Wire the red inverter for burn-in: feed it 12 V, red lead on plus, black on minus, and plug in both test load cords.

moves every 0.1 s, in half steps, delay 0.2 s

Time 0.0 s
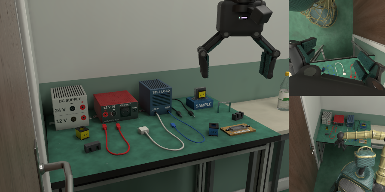C518 R548541391500600501400500509112e661452419

hold
B501500503
B504500510
B508500521
B511500531
R497500501 B515501541
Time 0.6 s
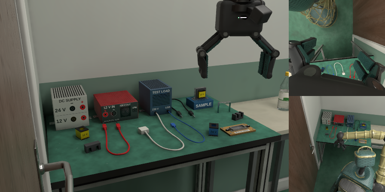C518 R546540390500600501400500506112e658452422

B519501550
B521501557
R499502502 B524501564
B526502570
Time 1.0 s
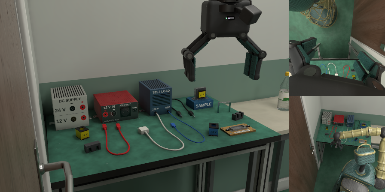C518 R537540384500600501400500491112e643452432

B528502575
B529502577
B530502580
B530502581
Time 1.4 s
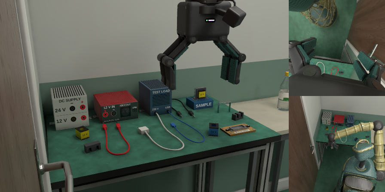C518 R524541374500600501405500470112e617452444

B530502580
B529502577
B528502574
B526502569
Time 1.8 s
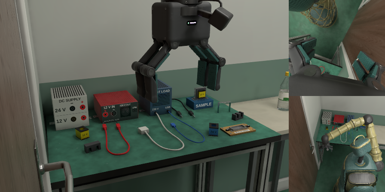C518 R514541359500600501415500448112e588452449

B524502563
B521501555
B518501546
B514501538
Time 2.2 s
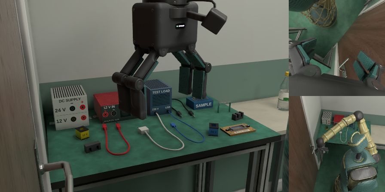C518 R508541347500600500426500432112e564452449

B511501529
B507501519
R500500502
hold
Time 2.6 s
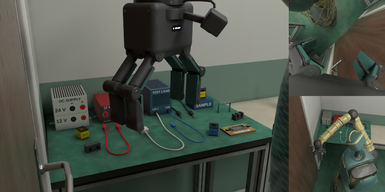C518 R506541340500600500433500426112e552452447

R502498502
hold
hold
hold
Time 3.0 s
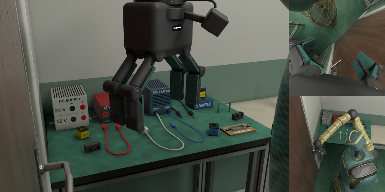C518 R507540341499600500433500426112e552452448

hold
E493501
E472505
E439511
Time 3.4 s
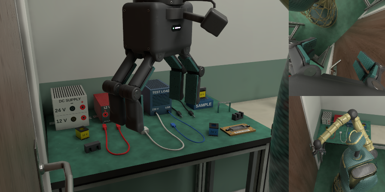C518 R507541340499600500433500426112e552452448

E407518
E384522
E378523
E389521
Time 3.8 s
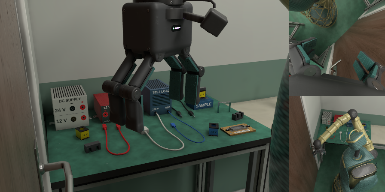C518 R507541340499600500433500426112e552452448

E417515
hold
hold
hold
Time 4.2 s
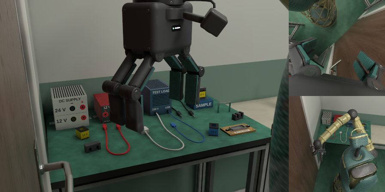C518 R507541340499600500433500426112e552452448

hold
hold
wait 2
R496508517500502500460
R491516537500504500460
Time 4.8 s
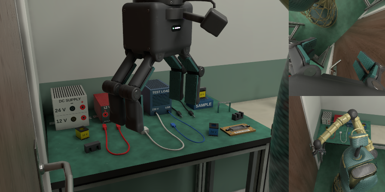C518 R507541340499600500433500426112e552452448

R485524557500506500460
R482532570500508500460
R479538583500508500463e513512557
R478542592500508500500e518514561
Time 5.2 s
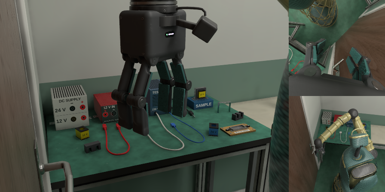C518 R504545350499600500430500428064e553455456

R475542598502510501500
R475542598502510501500
R474542597502510501500
R474544597501510498500e517522555
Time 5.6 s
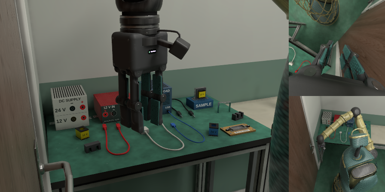C518 R498553369499600500425499433032e557459470

R477544597501510498500
R477542597502510501500
R475542595502510501500
R475544595502510501500
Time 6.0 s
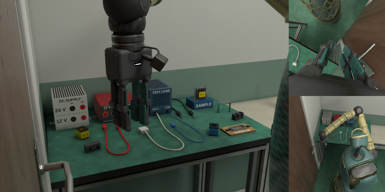C518 R492563390500600500421500439032e560465483

R474544597502510501500
R474544597502510501500e517524542
R475542595502510501500
R475542595502510501500
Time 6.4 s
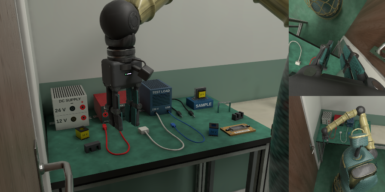C518 R486572411499600501416500445032e564471494

R477544597503510500500
R475544598503510500500
R475544595502510501500
R475542595502510501500
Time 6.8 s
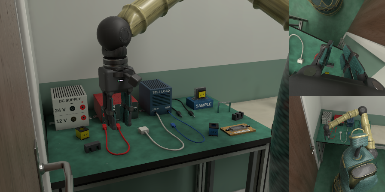C518 R480582432499600502412500452032e567479503

R475542595502510501500e510530529
R474544597502510501500e510530526
R475544595502510501500
R475542595502510501500
